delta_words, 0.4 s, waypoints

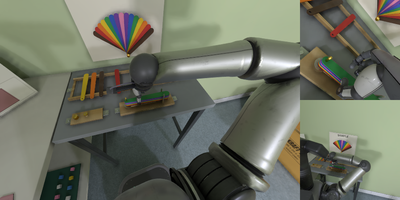R -49 334 271, -4 99 -13, -18 12 98, 15, tips 14 21 91, 14 59 92, 5 37 61, -8 33 55. Base. Camera 388, 0 79 61, 100 0 0

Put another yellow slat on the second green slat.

R left 82 up 19 away 24 tipaway 2 ccw 29 tipleft 1 close 1t500500500i500500500m500500500r500500501
